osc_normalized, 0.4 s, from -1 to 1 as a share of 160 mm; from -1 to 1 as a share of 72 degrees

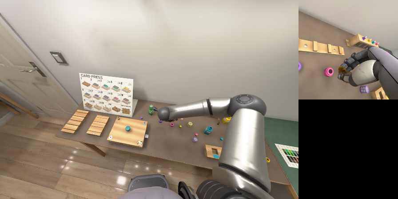R 452 -187 899, 0 -1 -100, 48 -88 1, 6, tips 12 29 105, 19 48 105, 5 48 106, -9 36 47. Base. Head -5 49. Camera 129 -9 1493, 66 -6 -75, -9 -100 0

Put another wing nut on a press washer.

[0.066, 0.667, 0.033, 0.004, 0.001, 0.007, 1.00, 0.000, 0.000, 0.000, 0.000, 0.000, 0.000, 0.000, 0.000, 0.000, 0.000, 0.000, 0.000, 0.000, 0.000, 0.000, 0.000, 0.000]
